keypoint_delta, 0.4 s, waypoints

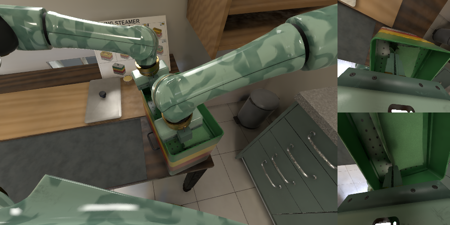R 38 424 201, 13 99 4, 91 -14 38, 2. L -45 423 381, 12 99 4, 91 -12 39, 2. Base. Head 12 55. Camera 1410, 0 82 57, 100 0 0

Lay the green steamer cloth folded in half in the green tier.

R494514498496500498504498502 L492512497504499502495500498 E501500
